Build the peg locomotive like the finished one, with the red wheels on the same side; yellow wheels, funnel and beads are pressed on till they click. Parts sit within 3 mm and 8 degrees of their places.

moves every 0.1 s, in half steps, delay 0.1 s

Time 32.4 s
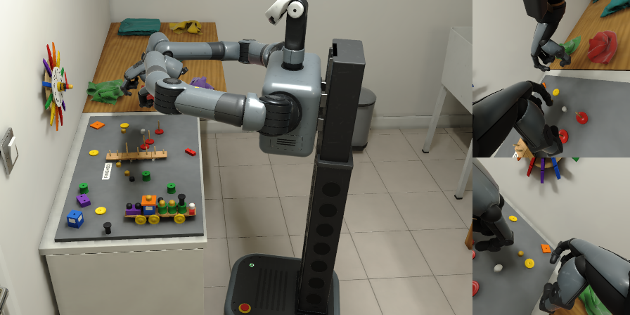C533 R409734708501600502404501472024t517518608i526574610m506543575r487540567e519698736 L430733676503600499588497453025t517482608i526426609m506456575r487460566e460667577

hold
L500500500
hold
Lt500501503i500496505m500500504r500500501
Lt500509511i501487513m500495522r500501514
Lt500521514i502476514m500473542r500492537
Lt500526510i502474507m500448543r497456552
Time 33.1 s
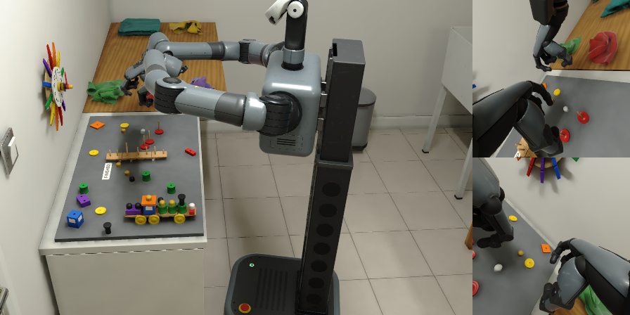C533 R409734708501600502404501472024t517518608i526574610m506543575r487540567e519697736 L430733676503600499588496453035t517487616i527416620m506455589r487461575e460667577

Lt500521503m500448526r495439540
Lm500463507r496448516
Lt500505499i500498500m500482500r497471500
Lr499487498
hold
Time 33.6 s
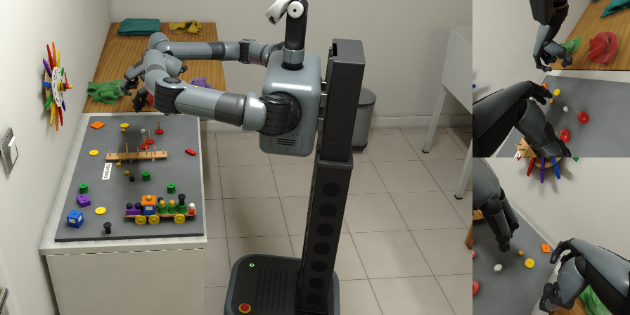C533 R409734708501600502404501472024t517518608i526574610m506543575r487540567e519697736 L430733676503600499588496453096t516512622i529393623m506395625r482398622e460667577

hold
Rt500498504i500505506m500501506r500499502
Rt500489513i501516514m500508526r500500518
Rt500476515i502526514m500532544r499516543
Rt500473509i502525507m500556541r497547551
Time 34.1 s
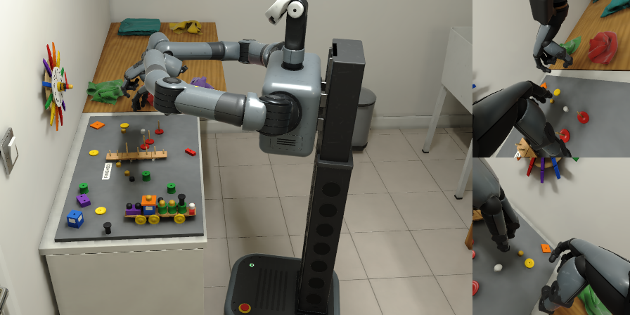C533 R409734708501600502404501472062t517501623i528597625m506561613r487545599e519698736 L430733676503600499588496453096t516513622i529394623m506393625r482393621e460667577

Rt500481501m500550522r495560535
Rt500491498m500534504r496550511
Rm500515499r498523499
Rr499511498
hold
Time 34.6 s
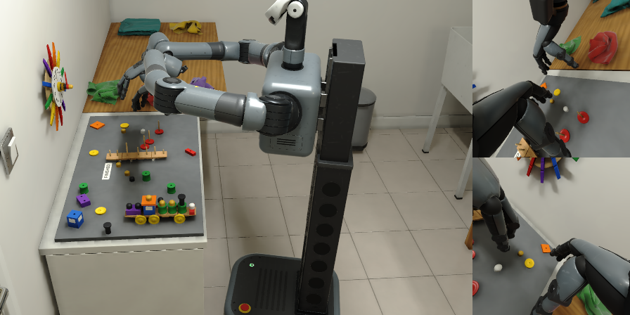C533 R409734708501600502404501472096t517487622i529604624m506607624r482605621e519698736 L430733676503600499588496453096t516513622i529394623m506393625r482393621e460667577

hold
hold
hold
R498502482499512501500t500511502i500495501m500495500r500495500 L497496477500498500500
R495506462499526501500t500517502i499490501m500489500r501489500 L491494452500494500500
R492508448499534501500t500516501i499489500m500488500r501488500 L488492427500492500500
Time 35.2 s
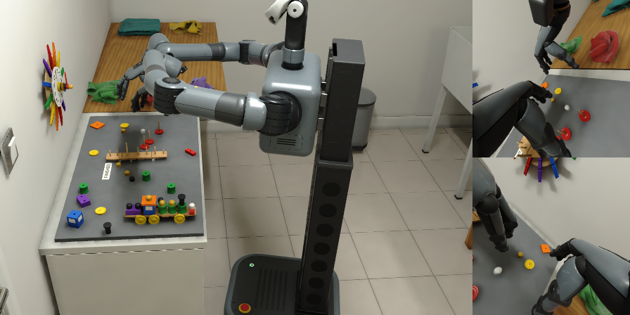C533 R409735703500600501401501485081t517500624i528596626m506599624r483599621e519699735 L429732669503600499589496455096t516513622i529394623m506393625r482393621e460666572

R491508444497536503500t500511500i499492499m500488500r501488500 L485490410500492500500
R494510444497536503500t500510500i499493499m500488500r501488500 L482488401500490500500
R494510446497538503500t500507500i499489500m500488500r501488500 L483488400500490500500
R494508446497538503500i500500499m500501500r500496500 L485488401499490501500
R492510445496536501500t500509499i500499500m500501500r500498500 L482488401499490501500
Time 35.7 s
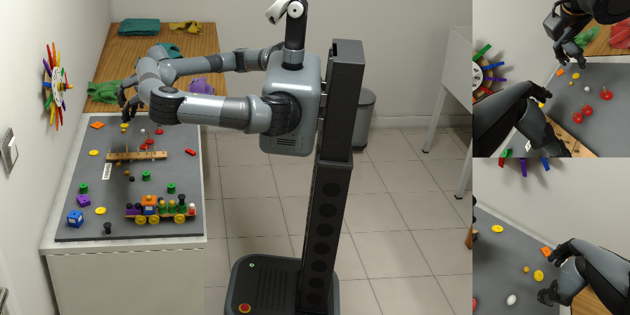C533 R407737690497600499401498517057t517512624i527584625m506585624r484584621e512706729 L425729645502600499593498463096t516513622i529394623m506393625r482393621e462662549

R492510445497536500500t500502500i500497500m500495500r500497500e461518465 L482488401500490500500
R491510446499538501500m500495500e460516461 L483488400500490500500
R492508445497538503500i500495500m500495500 L483488400499490501500
R494510446497536503500t500502500i500499500m500499500 L483488400499488501500
R494510446497536503500t500510499i500496500m500498500 L485488401499488499500
